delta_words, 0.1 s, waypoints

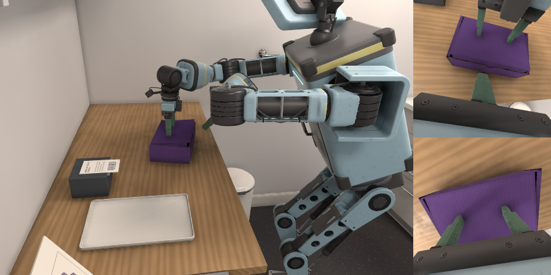R -122 518 1095, 1 100 0, 5 0 100, 80. L 16 493 1067, -64 76 5, 7 -1 100, 0. Base. Camera 1409, 2 45 89, 100 -4 0

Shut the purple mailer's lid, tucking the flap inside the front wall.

R down 3 tipaway 0 open 1 L right 0 tipnear 1 tipright 1 B500500500
